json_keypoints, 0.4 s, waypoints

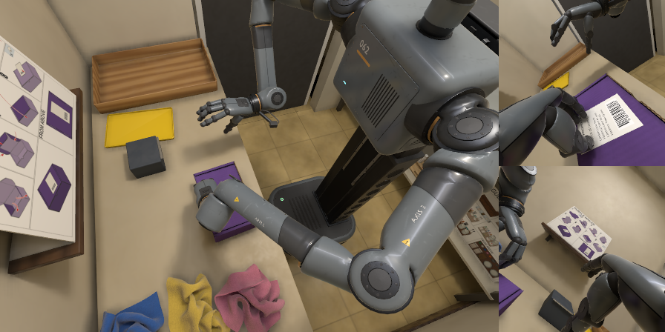R 476 -189 179, 77 2 -64, 64 8 77, 96, tips 17 -13 122, 29 106 123, 6 107 125, -18 107 121. L 543 29 92, -1 -5 -100, -12 99 -5, 33, tips 17 -22 124, 26 -72 125, 6 -72 125, -15 -72 121. Base. Camera 545 345 857, -17 -46 -87, -96 29 4
{"right": {"points": [383.5, -191.5, 256.3, 438.6, -193.5, 135.0, 512.6, -184.7, 223.9], "thumb": [17.0, -13.0, 121.8], "index": [29.1, 106.1, 123.5], "middle": [5.6, 106.8, 124.5], "ring": [-18.0, 106.8, 121.2]}, "left": {"points": [543.6, 34.6, 212.3, 539.3, 55.2, 91.2, 545.8, 2.5, 93.7], "thumb": [17.0, -22.1, 123.7], "index": [25.8, -71.9, 124.7], "middle": [5.6, -71.7, 124.9], "ring": [-14.9, -72.5, 120.9]}, "base": [0.0, 0.0, 0.000]}

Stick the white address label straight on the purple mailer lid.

{"right": {"points": [383.6, -191.6, 255.9, 438.8, -193.6, 134.6, 512.8, -184.8, 223.5], "thumb": [17.4, -12.7, 121.5], "index": [28.6, 105.4, 123.7], "middle": [5.6, 106.4, 124.4], "ring": [-18.3, 107.0, 121.1]}, "left": {"points": [543.0, 34.1, 203.3, 539.2, 55.1, 82.3, 546.0, 2.3, 84.6], "thumb": [16.8, -21.8, 123.8], "index": [25.8, -72.1, 124.0], "ring": [-15.3, -72.4, 120.9]}, "base": [0.1, 0.0, 0.000]}
